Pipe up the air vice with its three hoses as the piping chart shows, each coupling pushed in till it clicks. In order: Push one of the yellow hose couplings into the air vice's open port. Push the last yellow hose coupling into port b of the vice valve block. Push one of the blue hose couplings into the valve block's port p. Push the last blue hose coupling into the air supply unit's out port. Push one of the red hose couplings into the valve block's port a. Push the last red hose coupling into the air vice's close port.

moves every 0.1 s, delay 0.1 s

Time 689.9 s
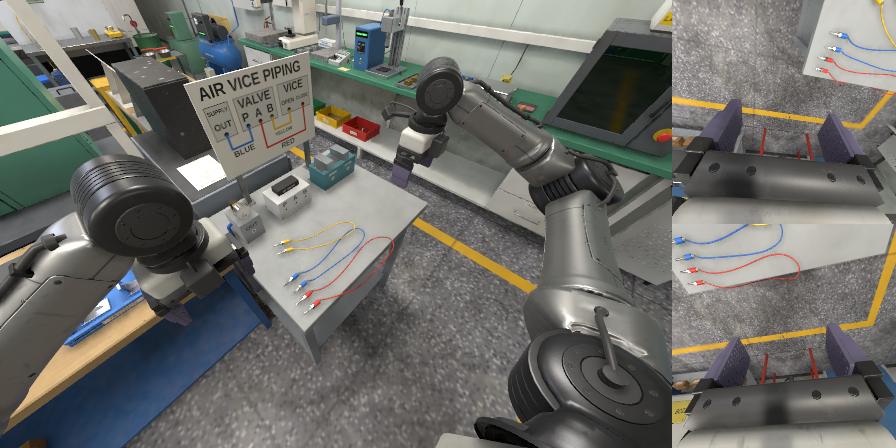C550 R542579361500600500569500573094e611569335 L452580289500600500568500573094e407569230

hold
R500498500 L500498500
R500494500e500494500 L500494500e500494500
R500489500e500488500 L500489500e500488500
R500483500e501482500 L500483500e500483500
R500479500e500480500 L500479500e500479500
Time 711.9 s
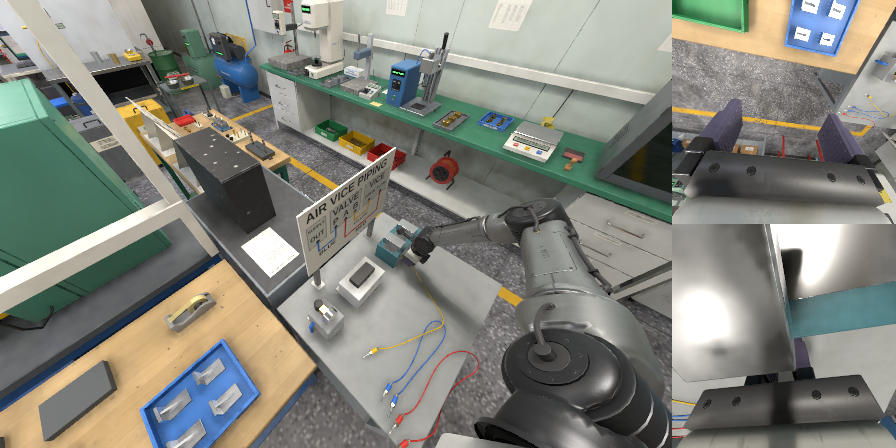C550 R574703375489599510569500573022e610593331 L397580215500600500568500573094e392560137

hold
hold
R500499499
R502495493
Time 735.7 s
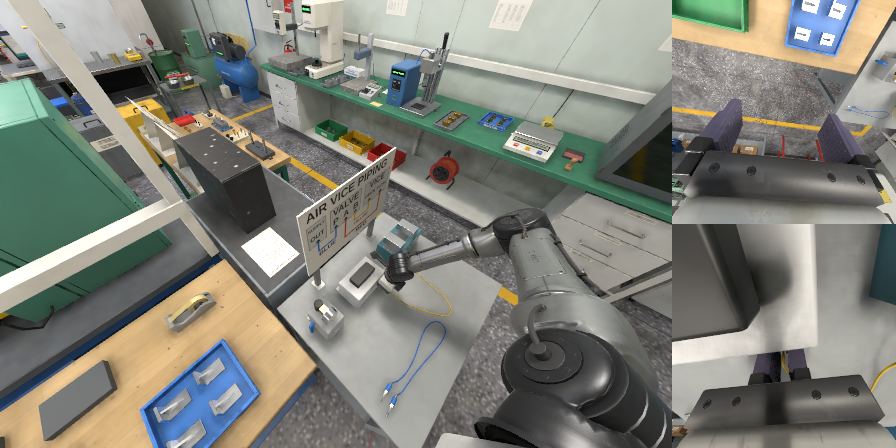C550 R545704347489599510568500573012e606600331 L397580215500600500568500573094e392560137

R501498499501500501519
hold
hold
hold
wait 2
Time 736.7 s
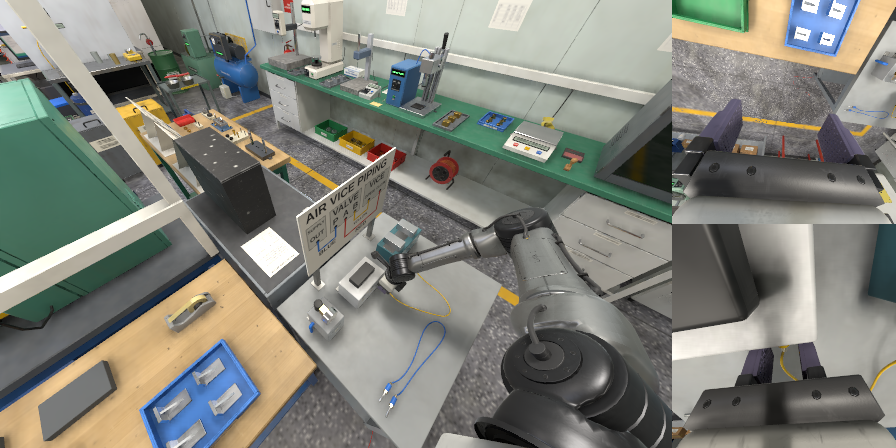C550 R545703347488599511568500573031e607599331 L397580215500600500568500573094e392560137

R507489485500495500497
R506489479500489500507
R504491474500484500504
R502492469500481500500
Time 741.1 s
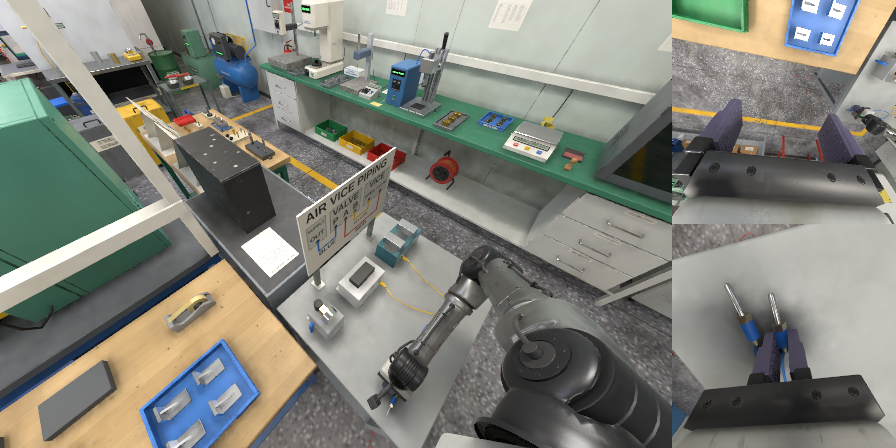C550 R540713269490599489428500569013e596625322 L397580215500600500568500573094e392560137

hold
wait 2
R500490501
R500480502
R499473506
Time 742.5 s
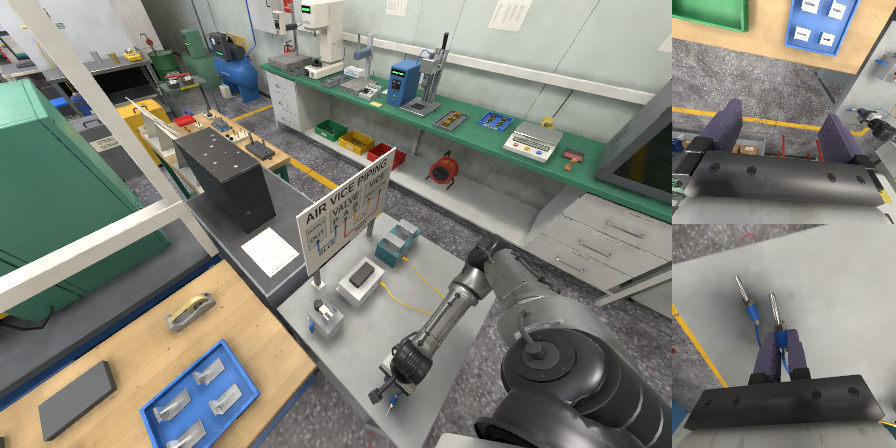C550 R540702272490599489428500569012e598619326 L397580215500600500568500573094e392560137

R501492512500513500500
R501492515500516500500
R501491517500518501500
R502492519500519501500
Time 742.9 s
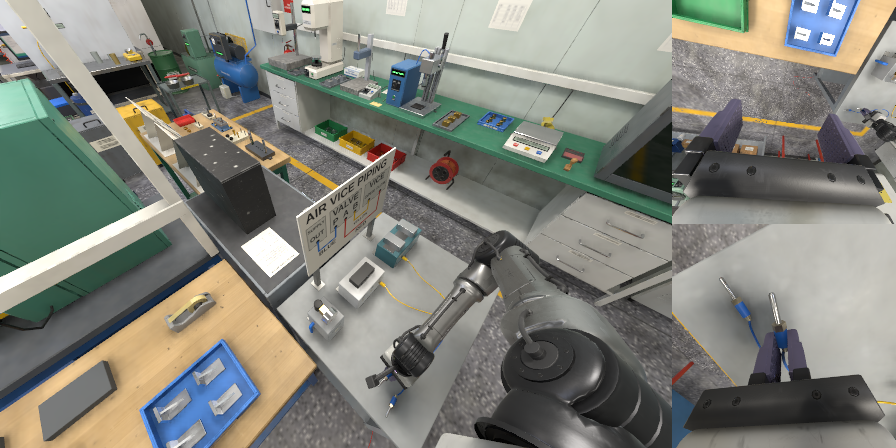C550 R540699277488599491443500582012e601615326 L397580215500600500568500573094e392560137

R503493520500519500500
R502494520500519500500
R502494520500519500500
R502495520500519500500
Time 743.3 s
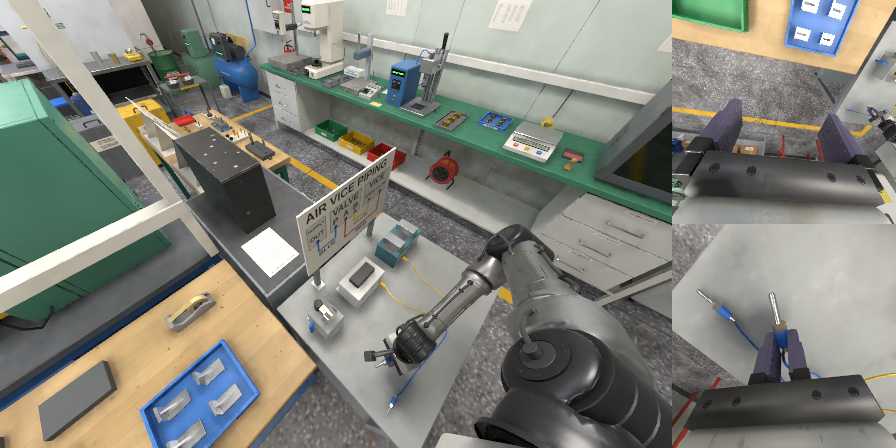C550 R541696285485599495467500595012e606610327 L397580215500600500568500573094e392560137

R502496521500519500500
R502498521500519500500
R502498521500520500500
R501499521500520500500
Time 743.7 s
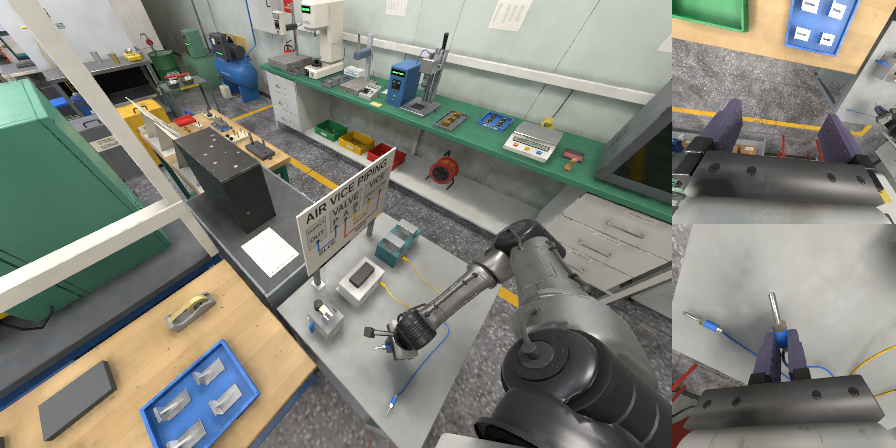C550 R542694294485599499494500600012e609605327 L397580215500600500568500573094e392560137

R500500521500519500500
R499501521500519500500
R499502520500519500500
R498504520500519500500
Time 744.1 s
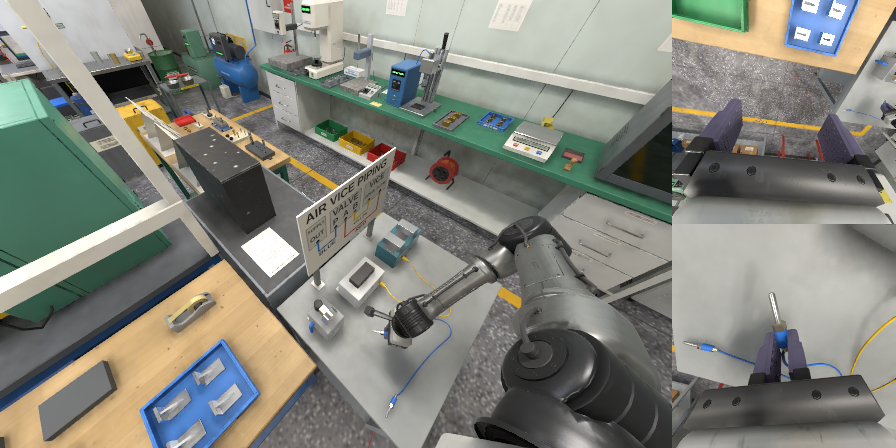C550 R541694302485599503522500597012e610603327 L397580215500600500568500573094e392560137

R497505520500519500500
R496506519500519500500
R495507518501519500500e494504502
R494509516501518500500
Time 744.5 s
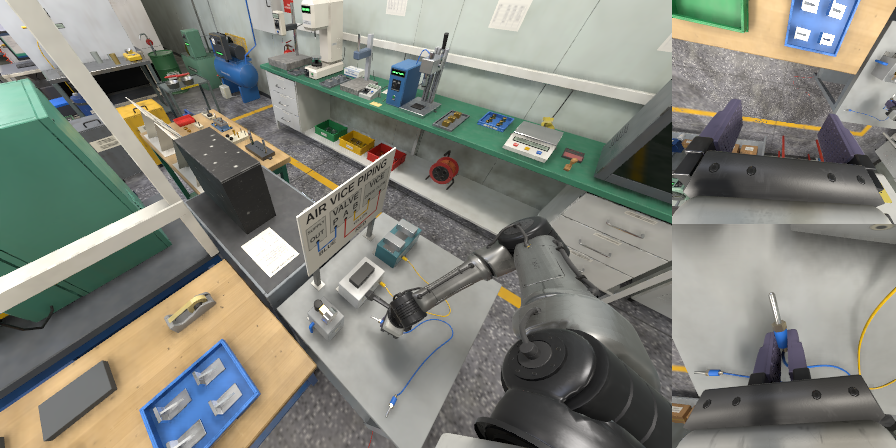C550 R540697310486599507548500588012e610603327 L397580215500600500568500573094e392560137

R494508514500515500500
R495508511500513500500
R495507508500510500500
R495506506500506500500
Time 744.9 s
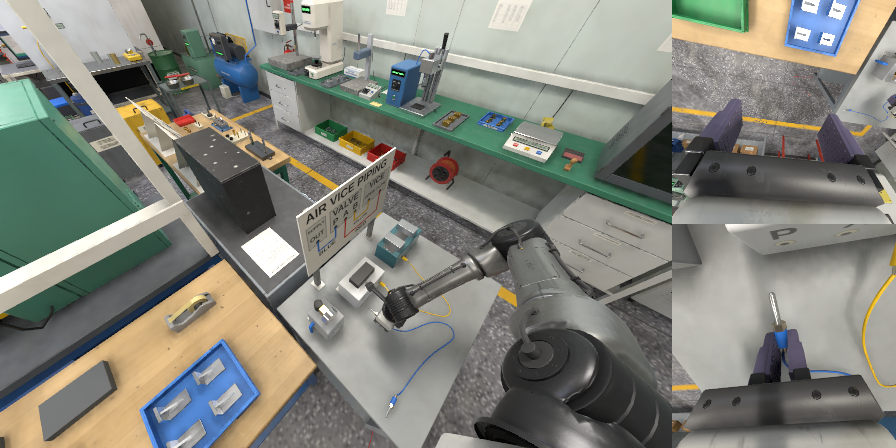C550 R538700316488599510565500576012e607606327 L397580215500600500568500573094e392560137

R495505506500503500500
R496504504
R498503502
hold
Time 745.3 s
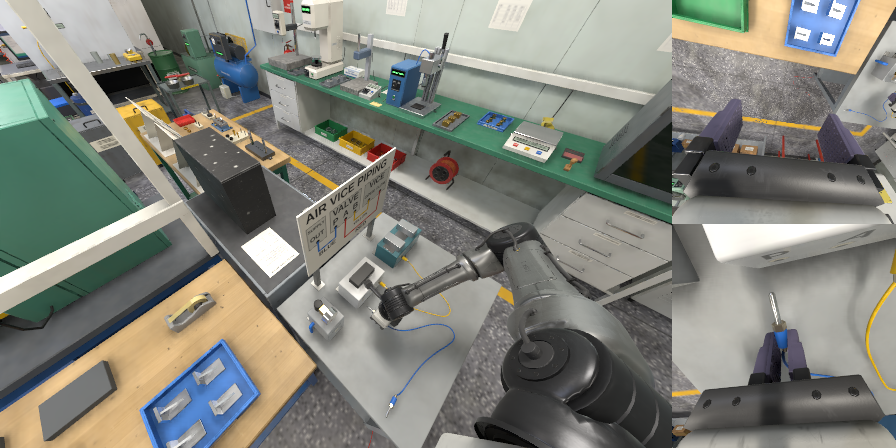C550 R536702317489599511569500573012e606608327 L397580215500600500568500573094e392560137

hold
hold
hold
R499501505
R499503510
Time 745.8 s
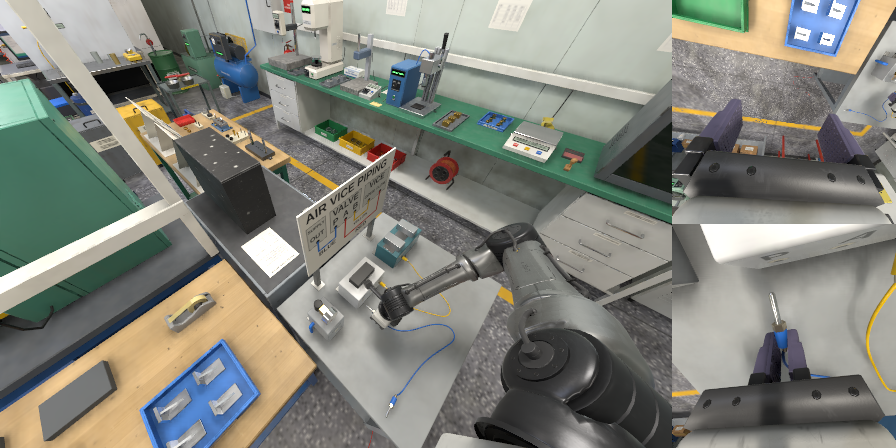C550 R536703318489599511568500573012e606609327 L397580215500600500568500573094e392560137

R498503512
R497502511
R496501508
R495501506
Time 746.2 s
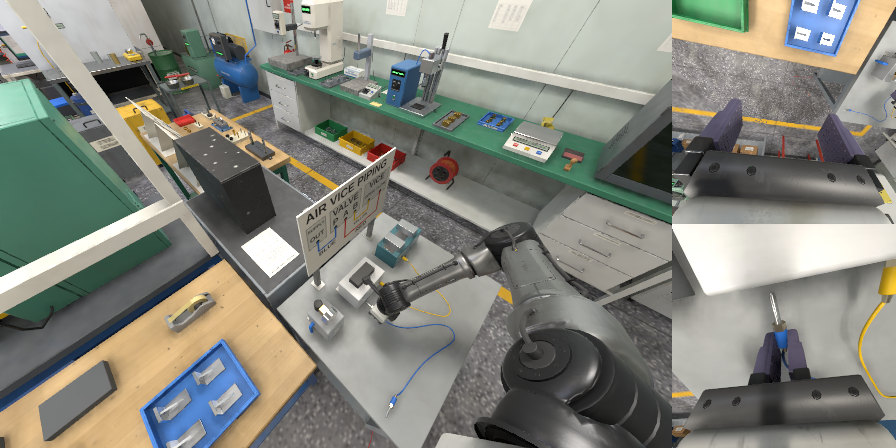C550 R535704322489599511568500573012e605609328 L397580215500600500568500573094e392560137

R494500506
R492499508
R489498510
R485497514
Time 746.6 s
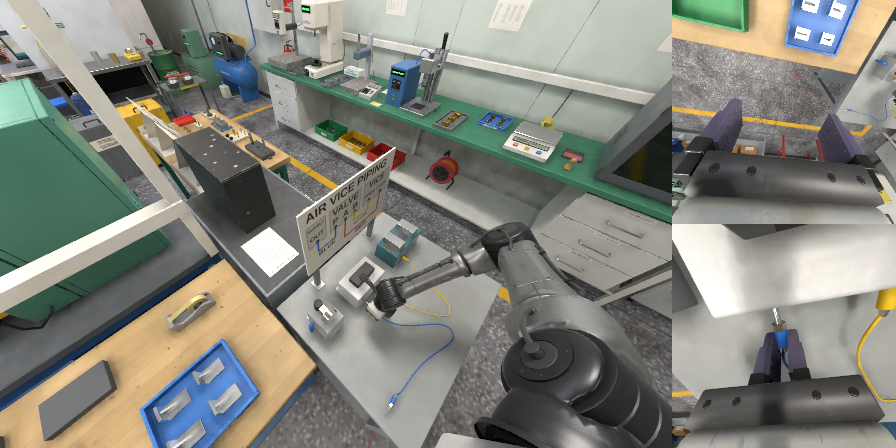C550 R533704325489599510568500573012e603609329 L397580215500600500568500573094e392560137

R485497514
R486497513
R487497513
R490497511
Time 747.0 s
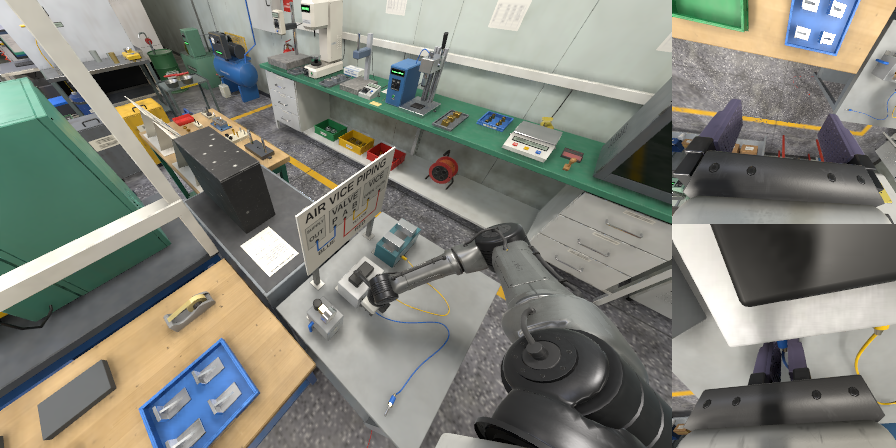C550 R529704328490599509568500573012e600611330 L397580215500600500568500573094e392560138

hold
R493497507
hold
hold
R497498503
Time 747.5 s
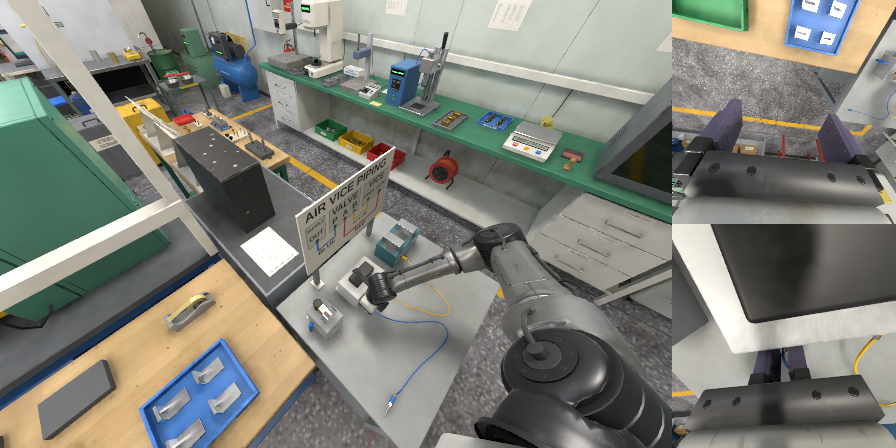C550 R528704329490599509568500573012e599611330 L397580215500600500568500573094e392560138

R501499500
hold
R501498500
hold
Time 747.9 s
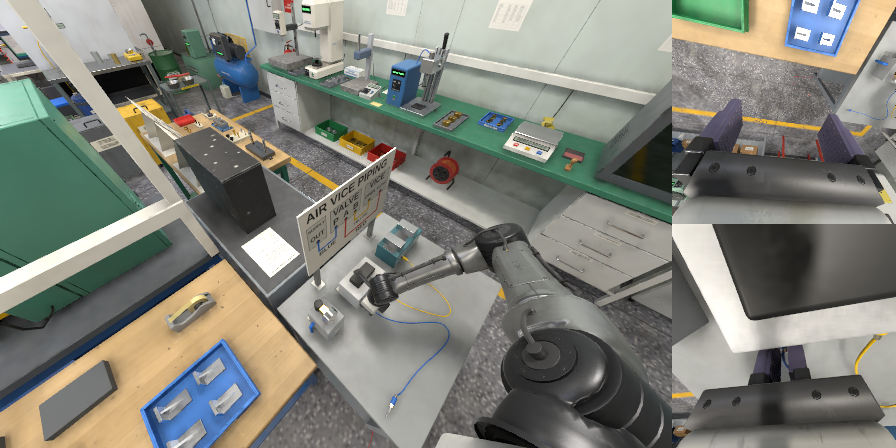C550 R529704328489599510568500573012e600611329 L397580215500600500568500573094e392560137

hold
R501498500501500501520
hold
hold
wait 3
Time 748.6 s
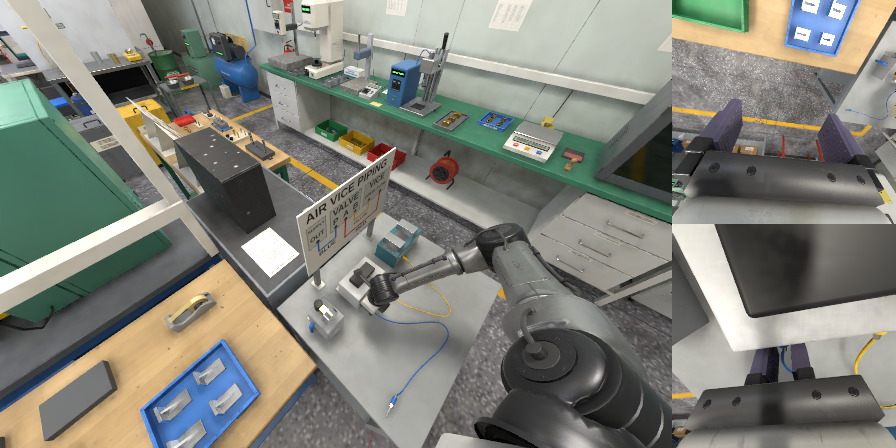C550 R529703329489599511568500573022e600611329 L397580215500600500568500573094e392560137

R500501499
hold
R502498497500499500500
R505494493500498500500
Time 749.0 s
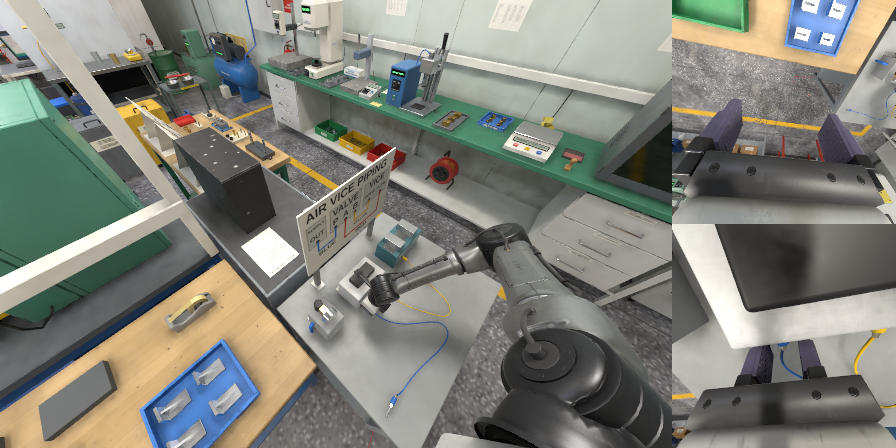C550 R529703328488599511568500573032e601611329 L397580215500600500568500573094e392560137

R508491488500495500500
R509490484500490500500
R508490481500485500500
R508491478500482500500
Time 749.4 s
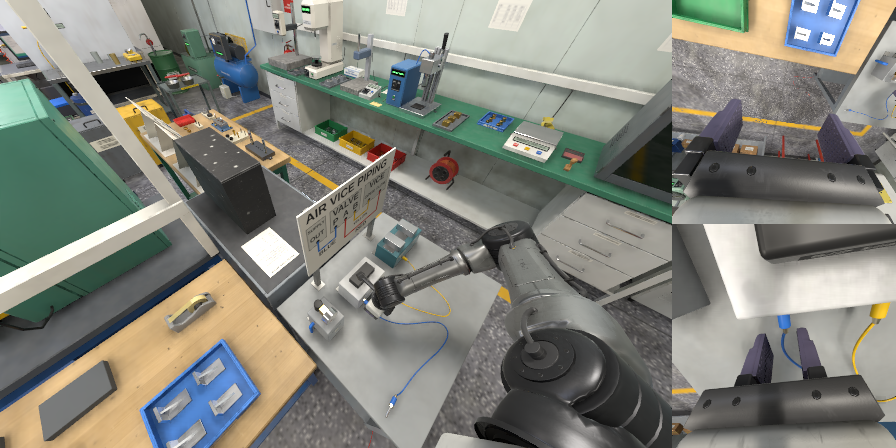C550 R531700324488599510563500578032e603608329 L397580215500600500568500573094e392560137

R508493475500480500500
R507495473500480500500
R506496473500480500500
R506497473500480500500
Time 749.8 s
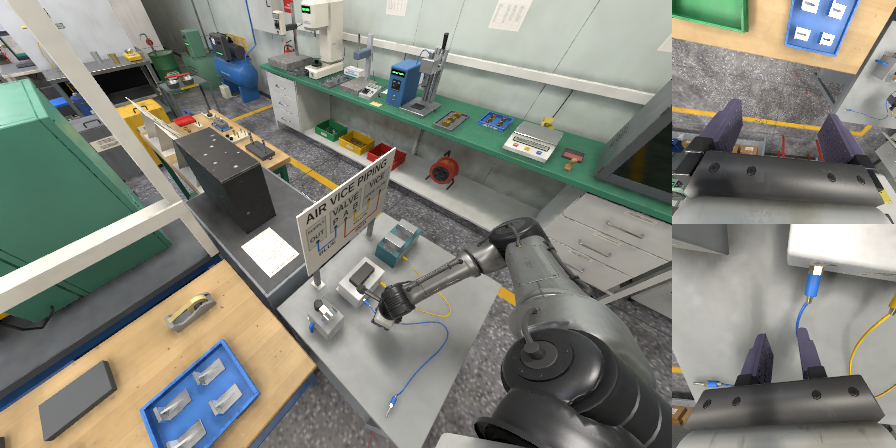C550 R535697314485599507539500592032e606605329 L397580215500600500568500573094e392560137

R506497473500481500500
R505498473499481499500
R504499473500480500500e497503501
R504500472500480500500
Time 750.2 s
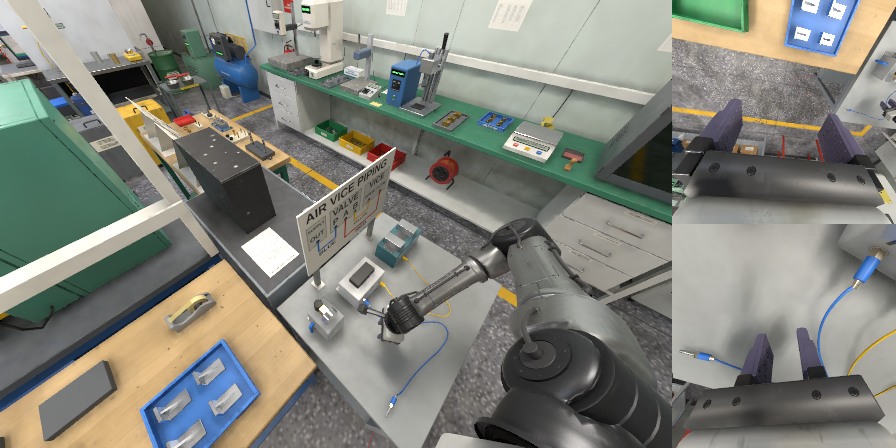C550 R537696303485599502512500599032e607605328 L397580215500600500568500573094e392560137

R504500472500481500500
R504501472500481500500
R504501472500480500500
R504502473500480500500
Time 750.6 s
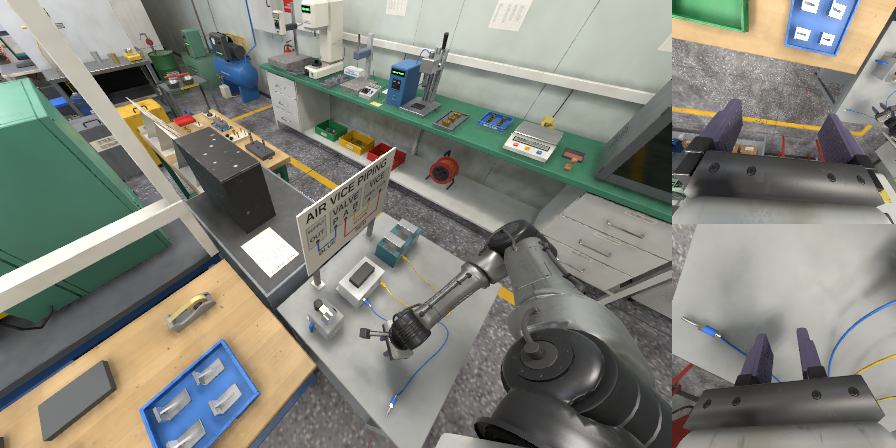C550 R539696291484599498484500599032e606608328 L397580215500600500568500573094e392560137

R504502473499481500500
R504503472499481500500
R503504472500481500500
R503505472500480500500
